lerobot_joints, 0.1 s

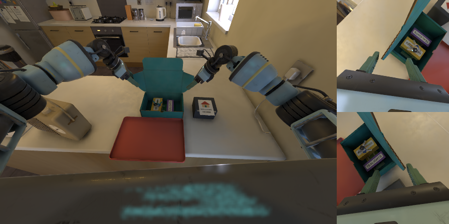R joints 82 34 -63 75 -94 72 -23, 612 -162 163, 28 48 -83, 85 -53 -1, 70. L joints 98 26 -88 53 -68 67 -47, 648 150 169, 19 -51 -84, -94 -34 -1, 71. Torso joints 513. Base. Head -3 49. Camera 97 -5 525, 66 -4 -75, -6 -100 0
{"right_j1.pos": 82.4, "right_j2.pos": 34.1, "right_j3.pos": -63.4, "right_j4.pos": 75.3, "right_j5.pos": -94.2, "right_j6.pos": 71.6, "right_j7.pos": -22.7, "right_grip.pos": 64, "left_j1.pos": 97.6, "left_j2.pos": 25.8, "left_j3.pos": -87.9, "left_j4.pos": 53.2, "left_j5.pos": -68.4, "left_j6.pos": 67.0, "left_j7.pos": -47.5, "left_grip.pos": 64, "t1.pos": 513.0, "forward.pos": 0.0, "left.pos": 0.0, "turn_left.pos": 0.0, "pan.pos": -3.2, "tilt.pos": 48.9}

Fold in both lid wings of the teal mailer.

{"right_j1.pos": 82.3, "right_j2.pos": 34.1, "right_j3.pos": -63.4, "right_j4.pos": 75.2, "right_j5.pos": -94.3, "right_j6.pos": 71.5, "right_j7.pos": -22.8, "right_grip.pos": 64, "left_j1.pos": 97.6, "left_j2.pos": 25.7, "left_j3.pos": -87.9, "left_j4.pos": 53.1, "left_j5.pos": -68.4, "left_j6.pos": 67.0, "left_j7.pos": -47.5, "left_grip.pos": 64, "t1.pos": 513.2, "forward.pos": 0.1, "left.pos": -0.1, "turn_left.pos": 0.0, "pan.pos": -3.2, "tilt.pos": 48.9}
